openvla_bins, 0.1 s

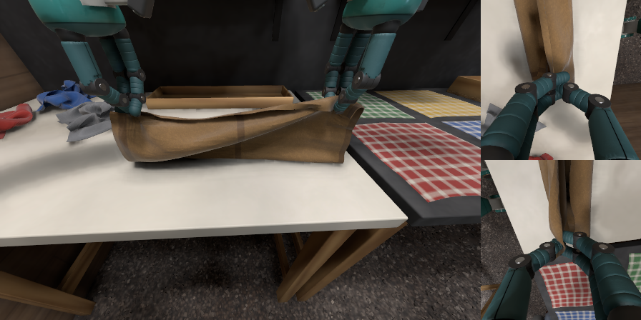R 154 -91 247, 0 77 64, 6 -63 77, 0, tips 0 -5 146, 12 6 147, -12 6 147. L -174 -83 247, 1 77 64, -11 63 -77, 0, tips 0 -1 143, 12 4 145, -12 4 144. Base. Head -3 40. Camera 213, 0 -77 -64

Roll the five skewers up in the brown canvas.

128 122 130 128 128 128 1 128 128 128 128 128 128 128 128 128 128 122 130 128 126 126 0 128 128 128 128 128 128 128 128 128 128 128 128 128 128
